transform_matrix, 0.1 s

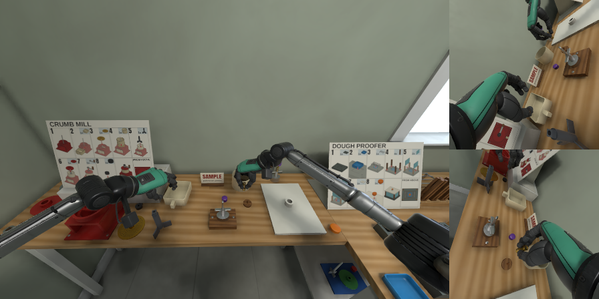R 546 -88 145, 2 1 -100, 47 88 2, 4, tips 15 36 124, 24 53 125, 6 58 125, -10 41 61, -22 40 55. L 488 202 178, 39 -2 -92, -66 69 -29, 35, tips 15 -22 124, 24 -72 125, 6 -72 126, -10 -40 66, -22 -39 59. Base. Camera 115 -1 596, 84 -1 -54, -1 -100 0
right matrix: -0.880 0.474 0.018 0.546 0.474 0.880 0.007 -0.088 -0.013 0.015 -1.000 0.145; gripper: 0.004; thumb: 0.015 0.036 0.124; index: 0.024 0.053 0.125; middle: 0.006 0.058 0.125; ring: -0.010 0.041 0.061; little: -0.022 0.040 0.055
left matrix: -0.642 -0.659 0.391 0.488 -0.722 0.692 -0.018 0.202 -0.259 -0.294 -0.920 0.178; gripper: 0.035; thumb: 0.015 -0.022 0.124; index: 0.024 -0.072 0.125; middle: 0.006 -0.072 0.126; ring: -0.010 -0.040 0.066; little: -0.022 -0.039 0.059
base: 0.000 0.000 0.000

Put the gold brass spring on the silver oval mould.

right matrix: -0.880 0.474 0.027 0.527 0.474 0.880 0.016 -0.058 -0.016 0.027 -1.000 0.169; gripper: 0.000; thumb: 0.015 0.041 0.123; index: 0.023 0.050 0.125; middle: 0.006 0.055 0.124; ring: -0.010 0.041 0.060; little: -0.021 0.040 0.055
left matrix: -0.642 -0.660 0.391 0.488 -0.722 0.692 -0.018 0.202 -0.259 -0.294 -0.920 0.179; index: 0.024 -0.071 0.125; middle: 0.006 -0.071 0.126; ring: -0.010 -0.041 0.066; little: -0.021 -0.039 0.059
